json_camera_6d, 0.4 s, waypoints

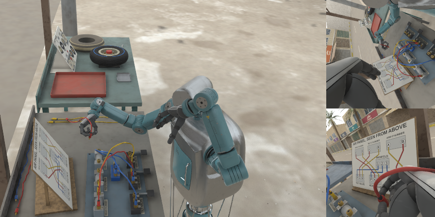R -386 150 2040, 40 81 -42, -88 20 -44, 0, tips 10 36 105, 20 56 107, 7 46 63. L 2 90 1392, -57 81 14, 40 42 -82, 96, tips 15 12 123, 21 -106 124, 4 -106 125. Base. Camera 2153, 7 -87 -49
{"right": {"position": [-0.386, 0.150, 2.040], "rotation": [0.271, -0.544, -0.794, -0.875, 0.204, -0.438], "gripper": 0.000, "thumb": [0.010, 0.036, 0.105], "index": [0.020, 0.056, 0.107], "middle": [0.007, 0.046, 0.063]}, "left": {"position": [0.002, 0.090, 1.392], "rotation": [0.722, 0.409, 0.558, 0.395, 0.418, -0.818], "gripper": 0.096, "thumb": [0.015, 0.012, 0.123], "index": [0.021, -0.106, 0.124], "middle": [0.004, -0.106, 0.125]}, "base": [0.000, 0.000, 0.000]}

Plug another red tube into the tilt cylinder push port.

{"right": {"position": [-0.405, 0.179, 1.988], "rotation": [0.329, -0.578, -0.747, -0.806, 0.241, -0.541], "gripper": 0.000, "thumb": [0.015, 0.048, 0.100], "index": [0.021, 0.042, 0.095], "middle": [0.007, 0.046, 0.063]}, "left": {"position": [0.002, 0.090, 1.393], "rotation": [0.722, 0.409, 0.558, 0.395, 0.419, -0.818], "gripper": 0.096, "thumb": [0.015, 0.012, 0.123], "index": [0.021, -0.106, 0.124], "middle": [0.004, -0.106, 0.125]}, "base": [0.000, 0.000, 0.000]}
